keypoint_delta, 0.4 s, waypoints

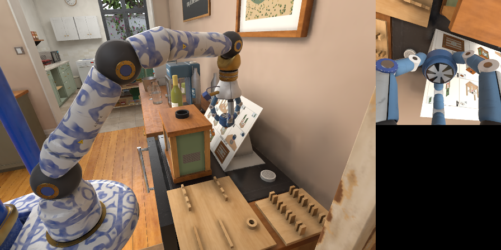R 123 292 633, 1 100 8, -5 -8 100, 48, tips 0 -29 145, 28 17 146, -29 17 146. Base. Camera 539, -3 44 90, 100 6 0

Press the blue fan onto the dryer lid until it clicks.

R423451545501497507498503478t500538477i453472462m547472463 B500500500
